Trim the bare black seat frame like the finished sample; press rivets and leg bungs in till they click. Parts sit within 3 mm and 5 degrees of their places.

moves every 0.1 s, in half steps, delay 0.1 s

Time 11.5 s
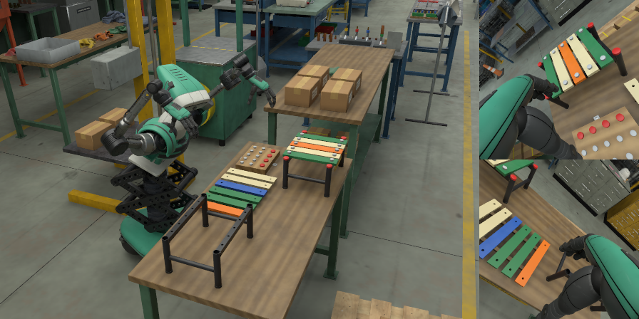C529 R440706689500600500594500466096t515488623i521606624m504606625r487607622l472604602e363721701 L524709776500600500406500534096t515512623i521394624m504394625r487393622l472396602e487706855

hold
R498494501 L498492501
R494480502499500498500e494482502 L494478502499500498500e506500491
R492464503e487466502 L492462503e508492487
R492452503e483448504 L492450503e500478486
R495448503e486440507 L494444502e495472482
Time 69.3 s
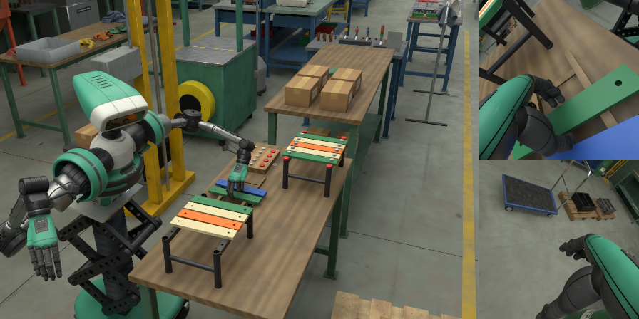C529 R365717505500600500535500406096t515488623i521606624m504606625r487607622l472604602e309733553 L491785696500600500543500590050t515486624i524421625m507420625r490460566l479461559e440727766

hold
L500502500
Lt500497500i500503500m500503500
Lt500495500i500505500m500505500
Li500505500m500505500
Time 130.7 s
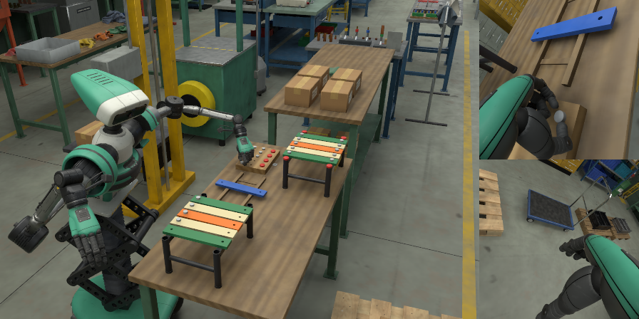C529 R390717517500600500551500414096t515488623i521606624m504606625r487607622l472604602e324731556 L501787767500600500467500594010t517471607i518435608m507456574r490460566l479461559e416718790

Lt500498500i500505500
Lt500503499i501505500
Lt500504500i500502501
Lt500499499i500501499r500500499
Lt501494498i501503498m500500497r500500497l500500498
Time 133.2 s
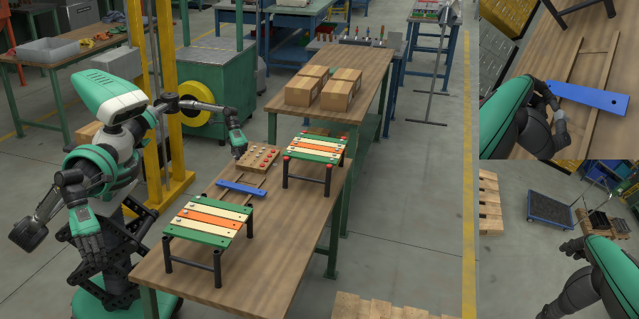C529 R390717517500600500551500414096t515488623i521606624m504606625r487607622l472604602e324731556 L492759727500600500465500594005t518468606i518440608m507455562r490457556l478458551e415713792

L470466399500498500500
L468470401498498501500
L468468401498498501500
L468468401500498500500
L465466400499498498500e551498465
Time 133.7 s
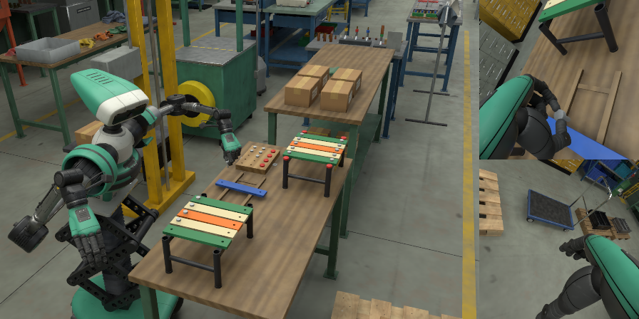C529 R390717517500600500551500414096t515488623i521606624m504606625r487607622l472604602e324731556 L483751699499600500463499593005t518468606i518440608m507455562r490457556l478458551e426715785

L465468400e555494457
L465468400500498500500e560496449
L465468400498496501500e562496438
L465468400e560492432
L465472400500498500500e558488426
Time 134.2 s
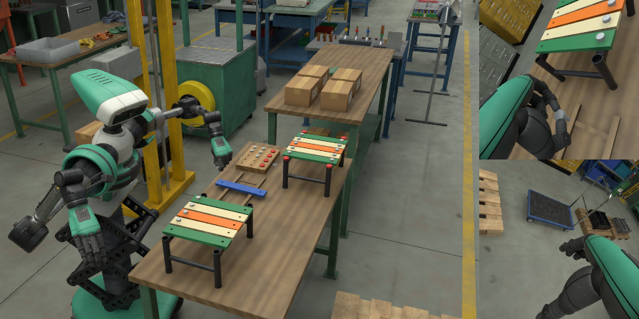C529 R390717517500600500551500414096t515488623i521606624m504606625r487607622l472604602e324731556 L474742672500600500461500592005t518468606i518440608m507455562r490457556l478458551e442713770

L464478401500498500500e554486419
L461482398e548486414
L460488399499498498500e541484408
L457494399t499496498
L455498400498498501500
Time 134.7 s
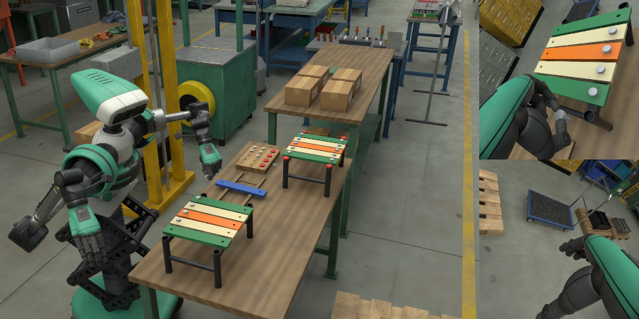C529 R390717517500600500551500414096t515488623i521606624m504606625r487607622l472604602e324731556 L464737644500600501459500591005t518468606i518440608m507455562r490457556l478458551e454709746

L455500400498496501500
L456500401
L454500401e505484402
L452500402499498498500e497480400
L452502402e488484399
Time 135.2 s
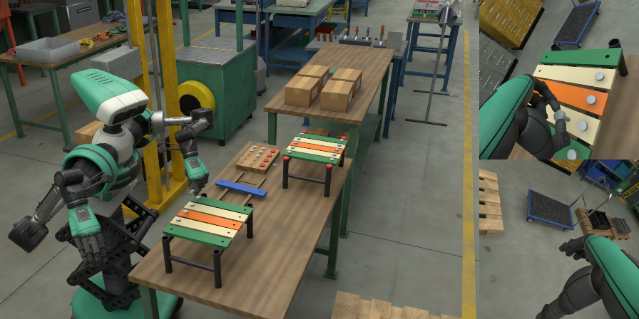C529 R390717517500600500551500414096t515488623i521606624m504606625r487607622l472604602e324731556 L451737617499600500457499590005t517468607i518440608m507455562r490457556l478458551e457705718

L450506403e480490397
L451514405497498499500e474490402
L453520411498496501500e468474415
L465526432e471466440
L478528457e478474461
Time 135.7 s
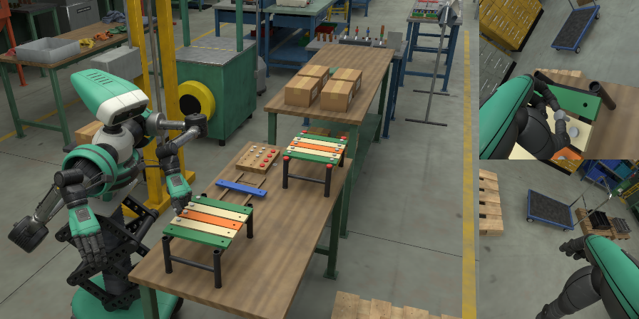C529 R390717517500600500551500414096t515488623i521606624m504606625r487607622l472604602e324731556 L438741591499600501455499589005t517468607i518440608m507455562r490457556l478458551e450700694

L490518482e490490482
Le498494497
hold
hold
L501508502496500498500
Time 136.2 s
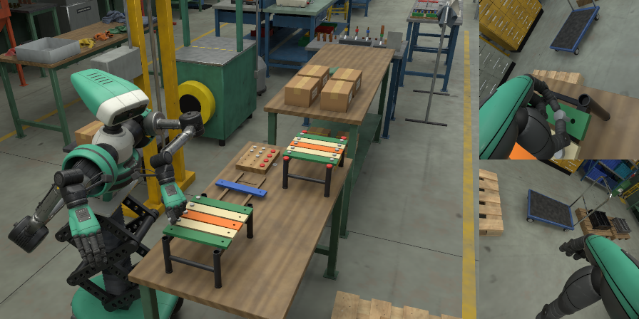C529 R390717517500600500551500414096t515488623i521606624m504606625r487607622l472604602e324731556 L436744587500600500455500589005t517468607i518440608m507455562r490457556l478458551e448698692

L501518502493500497500
L499522503496500501500
L499520503
L501520502
L500520500
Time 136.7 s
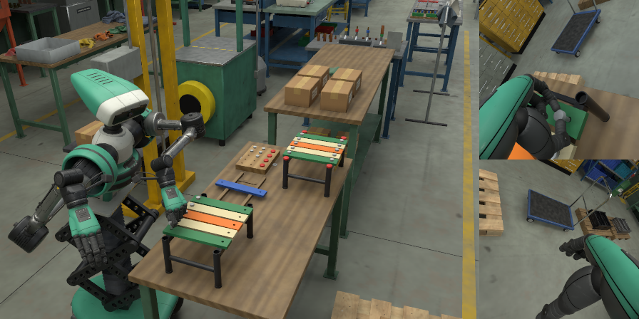C529 R390717517500600500551500414096t515488623i521606624m504606625r487607622l472604602e324731556 L436749588500600497455503589005t517468607i518440608m507455562r490457556l478458551e449701693

L500520500
L499518503
L499512503
hold
hold
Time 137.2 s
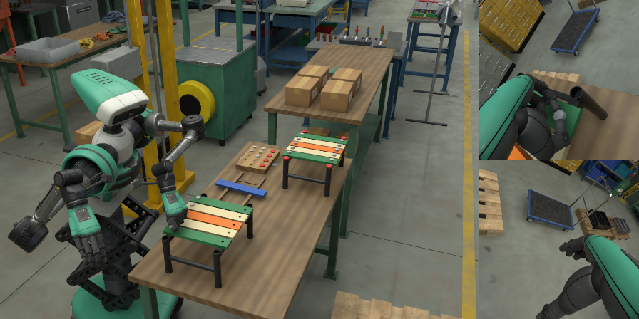C529 R390717517500600500551500414096t515488623i521606624m504606625r487607622l472604602e324731556 L436753588500600497455503589005t517468606i518440608m507455562r490457556l478458551e450702693

Lt500498499i501506497
L501496502t500499499i500502499
Lt500501500i500499500
L501492502t500502500
L505474507t500502500i500498500
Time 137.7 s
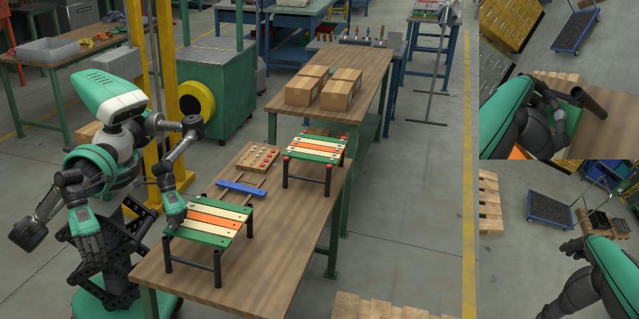C529 R390717517500600500551500414096t515488623i521606624m504606625r487607622l472604602e324731556 L436752588500600497455503589007t517469607i518439608m507455562r490457556l478458551e450702694

L510458518t500503500i500498500
L527460547500496500500t499505500i499493500m500501502r500501501l500501501
L546470578500492500500t500504500i499494500m500501506r500501502l500500503e526484580
L554480592500492500500t500502500i499496500m500500507r500502506l501502505e525486592
L553490595500492500500m500500506r500501504l500501503e520496596
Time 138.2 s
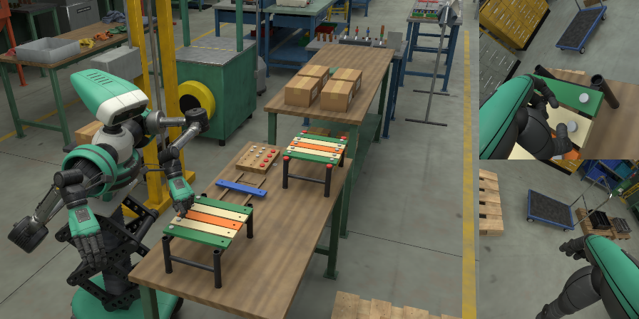C529 R390717517500600500551500414096t515488623i521606624m504606625r487607622l472604602e324731556 L445744603501600497451503587015t517474607i517432608m507456568r490458558l478459554e454698709

L553496595501492502500m500500506r500503504l501502504e514502597
L553498595503492501500r500502503
L551498596503492501500r500501503l501501503
L551500596503492501500m500500501
L551500596503492501500r500500502e486506597
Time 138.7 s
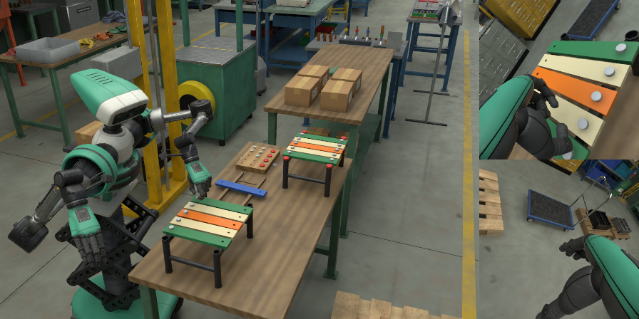C529 R390717517500600500551500414096t515488623i521606624m504606625r487607622l472604602e324731556 L460743628501600497444503583015t517474607i517432608m507456573r490461564l479461559e456700735

L550500597500492500500r500499502l500500501e479506592
L549500595500492500500e473510591
L549500595503492501500e469510585
L547502596503492501500e462508579
L547506596503492501500
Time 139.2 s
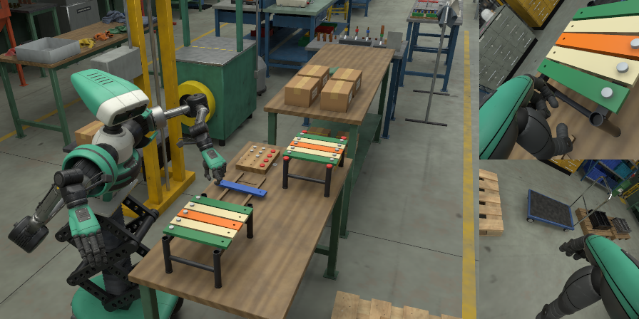C529 R390717517500600500551500414096t515488623i521606624m504606625r487607622l472604602e324731556 L473743655501600498438502578015t517474607i517432608m507456574r490460566l478461560e448703760

L544512596501492502500
L543520597500492500500
L541524595502492499500
L540526596503492501500
L540528596501490502500
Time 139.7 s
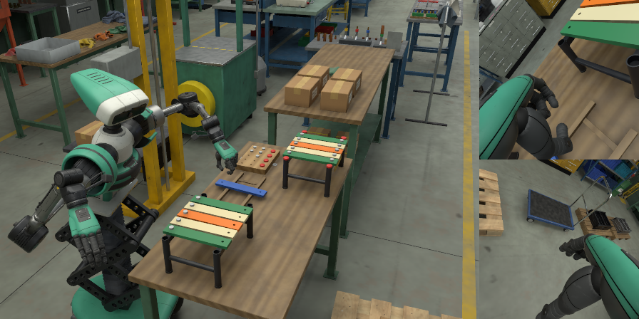C529 R390717517500600500551500414096t515488623i521606624m504606625r487607622l472604602e324731556 L485749682501600499432501574015t517474607i517432608m507456574r490460566l478461560e434708778

L539528595500490500500
L540528594502492499500
L541528595500492500500
L540530596501492502500
L540530596503492501500
